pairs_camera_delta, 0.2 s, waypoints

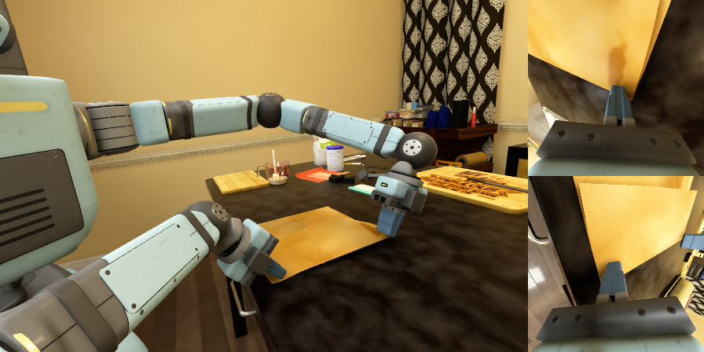R 21 175 504, 66 57 49, 57 -81 17, 0. L 263 112 572, -30 95 10, 90 24 37, 0. Camera 310, -10 -96 -24

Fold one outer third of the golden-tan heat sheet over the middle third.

R: position x=+3 y=+9 z=+1 rotation rx=-0.5 ry=+0.0 rz=+0.7 | L: position x=+1 y=+2 z=+0 rotation rx=+0.0 ry=+0.0 rz=+0.2
